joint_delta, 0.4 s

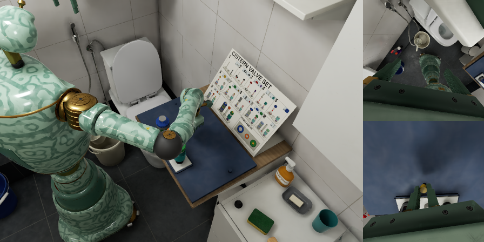R joints 81 89 -93 106 -121 89 12, 354 -493 87, 1 0 -100, -34 -94 0, 17. L joints 135 38 -112 84 162 -122 83, 478 246 391, 0 0 -100, 0 -100 0, 110. Torso joints 420. Base. Camera -319 -826 1115, 53 30 -79, 50 -87 1

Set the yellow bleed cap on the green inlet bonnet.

R603632524613470664403494 B500500500
